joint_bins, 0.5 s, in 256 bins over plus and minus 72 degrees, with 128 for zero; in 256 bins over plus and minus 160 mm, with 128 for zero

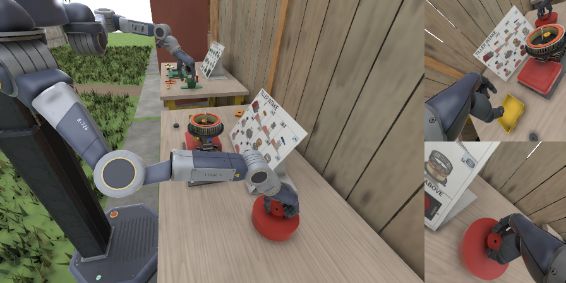R joints 36 53 -57 41 45 -44 -4, 673 -348 82, -1 0 -100, 100 0 -1, 37, tips 15 21 124, 22 71 125, 4 74 126, -13 67 121, -28 69 109. L joints 83 101 -94 107 101 -46 -2, 462 309 324, 0 0 -100, -91 42 0, 21, tips 15 -22 124, 15 -72 125, 7 -44 74, -10 -40 66, -22 -39 60. Torso joints 632. Base. Camera 380 -688 606, 18 81 -56, 98 -21 1

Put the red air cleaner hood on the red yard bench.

124 127 130 119 131 134 123 101 127 109 133 129 139 130 128 137 130 128 129 128 128 129 128 128 128 128 128 128 128 128 56 128 128 128 128 128 128 128 128 128 128 128 128 128 128 128 128 128 128 128
